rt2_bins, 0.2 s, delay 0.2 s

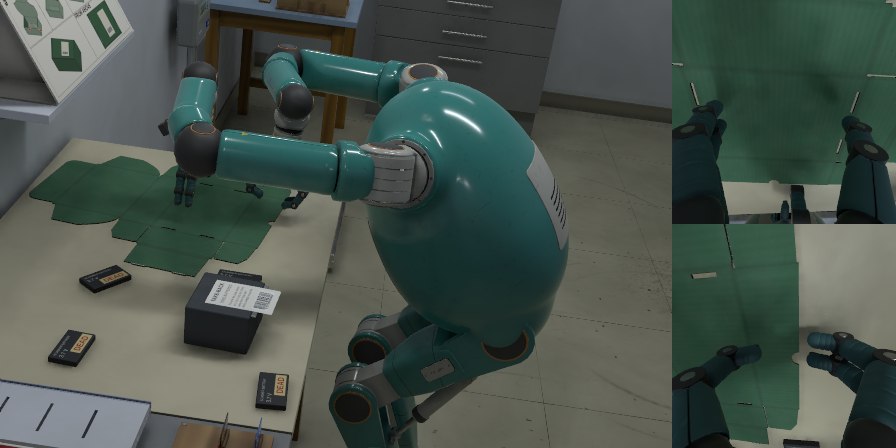R 358 14 32, 13 0 -99, -99 0 -13, 45, tips 0 -31 130, 12 31 130, -12 31 130. L 520 40 49, -1 0 -100, 1 -100 0, 126, tips 0 75 145, 12 -74 147, -12 -74 147. Base. Camera -104 1819 972, 15 -87 -46, -97 -23 11

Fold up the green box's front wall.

0 129 128 121 128 128 128 164 128 128 128 128 128 128 128 128 128 146 129 122 127 149 128 0 128 128 128 128 128 128 128 128 128 128 128 128
